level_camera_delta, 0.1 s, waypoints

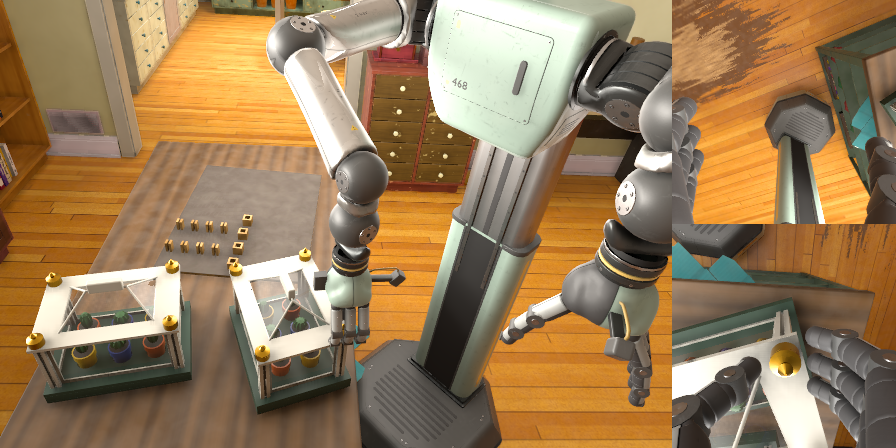R 56 675 570, 0 100 -2, 17 -2 -98, 36, tips 0 -27 145, 23 25 146, 0 26 147, -23 26 146. L 322 471 364, 1 100 0, -91 0 41, 126, tips 0 76 145, 23 -74 147, 0 -74 147, -23 -74 147. Base. Camera 847, 4 61 79, 100 -6 0

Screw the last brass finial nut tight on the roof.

R499499499500448500501t500500500i500500500m500500500r500500500 L499500500500502500500 B500500500
